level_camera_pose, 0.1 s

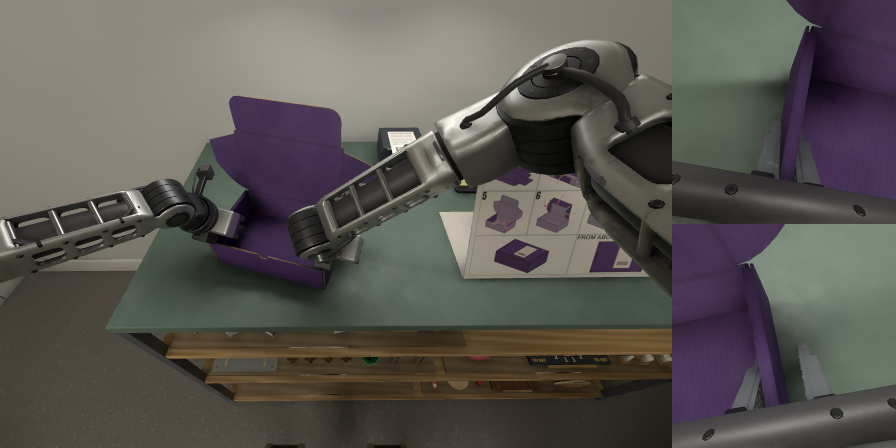R 6 472 342, 19 86 48, 96 -5 -29, 29. L -230 479 409, 15 86 49, 96 0 -29, 9. Base. Head 0 49. Camera 505, 0 75 66, 100 0 0
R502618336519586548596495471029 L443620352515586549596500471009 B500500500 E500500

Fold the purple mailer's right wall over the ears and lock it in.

R503623336521586547595493470028 L441623352515586549595500470000 E501500
